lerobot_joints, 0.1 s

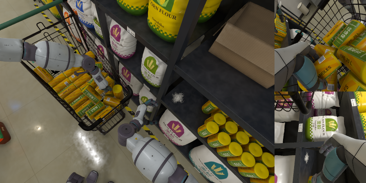R joints 65 47 -91 117 -19 -85 46, 644 -211 855, 48 -65 -60, 87 46 19, 80, tips 21 7 153, 30 108 155, 5 108 155. L joints 98 38 -124 79 124 -36 -102, 718 205 753, 33 11 -94, 39 89 24, 51, tips 21 -19 153, 30 -92 154, 5 -88 155. Torso joints 528. Base. Camera 348 -226 1675, 42 19 -89, 44 -90 2
{"right_j1.pos": 65.2, "right_j2.pos": 46.8, "right_j3.pos": -91.2, "right_j4.pos": 116.5, "right_j5.pos": -18.9, "right_j6.pos": -85.0, "right_j7.pos": 46.4, "right_grip.pos": 68, "right_thumb_x.pos": 21.2, "right_thumb_y.pos": 7.3, "right_thumb_z.pos": 153.3, "right_index_x.pos": 29.8, "right_index_y.pos": 108.3, "right_index_z.pos": 154.6, "right_middle_x.pos": 5.4, "right_middle_y.pos": 108.0, "right_middle_z.pos": 154.5, "left_j1.pos": 98.2, "left_j2.pos": 37.8, "left_j3.pos": -123.6, "left_j4.pos": 78.7, "left_j5.pos": 123.9, "left_j6.pos": -35.6, "left_j7.pos": -102.1, "left_grip.pos": 43, "left_thumb_x.pos": 21.5, "left_thumb_y.pos": -19.0, "left_thumb_z.pos": 153.2, "left_index_x.pos": 29.6, "left_index_y.pos": -92.5, "left_index_z.pos": 154.1, "left_middle_x.pos": 5.1, "left_middle_y.pos": -88.2, "left_middle_z.pos": 154.8, "t1.pos": 528.0, "forward.pos": 0.0, "left.pos": 0.0, "turn_left.pos": 0.0}

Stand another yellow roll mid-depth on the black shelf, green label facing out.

{"right_j1.pos": 64.6, "right_j2.pos": 42.4, "right_j3.pos": -91.7, "right_j4.pos": 119.2, "right_j5.pos": -22.9, "right_j6.pos": -89.6, "right_j7.pos": 46.7, "right_grip.pos": 68, "right_thumb_x.pos": 21.3, "right_thumb_y.pos": 7.4, "right_thumb_z.pos": 153.3, "right_index_x.pos": 29.8, "right_index_y.pos": 108.1, "right_index_z.pos": 154.6, "right_middle_x.pos": 5.4, "right_middle_y.pos": 108.1, "right_middle_z.pos": 154.5, "left_j1.pos": 103.7, "left_j2.pos": 40.5, "left_j3.pos": -124.0, "left_j4.pos": 83.6, "left_j5.pos": 124.4, "left_j6.pos": -38.6, "left_j7.pos": -99.0, "left_grip.pos": 30, "left_thumb_x.pos": 19.5, "left_thumb_y.pos": -40.0, "left_thumb_z.pos": 149.2, "left_index_x.pos": 29.8, "left_index_y.pos": -89.0, "left_index_z.pos": 153.1, "left_middle_x.pos": 6.0, "left_middle_y.pos": -74.0, "left_middle_z.pos": 150.2, "t1.pos": 528.3, "forward.pos": -0.1, "left.pos": 0.0, "turn_left.pos": 0.0}
